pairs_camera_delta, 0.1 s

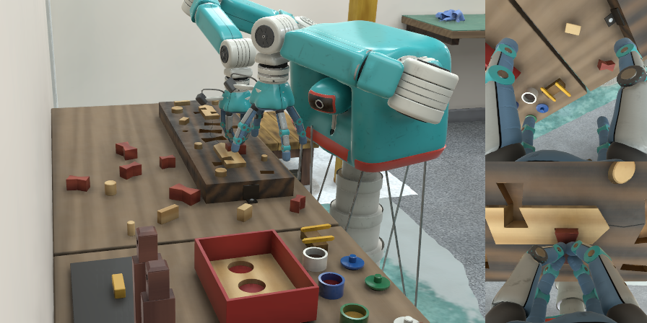R -17 -56 1582, -3 93 36, 48 -31 82, 5, tips 0 -7 124, 7 0 124, 0 12 124, -11 0 124. L 54 -36 1261, -3 93 36, -39 -34 86, 126, tips 0 73 123, 73 0 123, 0 -73 123, -73 0 123. Base. Camera 599, 3 -93 -36

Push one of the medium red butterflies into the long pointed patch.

R: position x=+0 y=+8 z=+3 rotation rx=+0.0 ry=+0.2 rz=+0.0 grip=-5 thumb thumb_x=+0 thumb_y=+5 thumb_z=+0 index index_x=-4 index_y=+0 index_z=+0 middle middle_x=+0 middle_y=-6 middle_z=+0 ring ring_x=+6 ring_y=+0 ring_z=+0 | L: position x=+0 y=+0 z=+0 | base forward=+0 left=+0 turn_left=+0.0
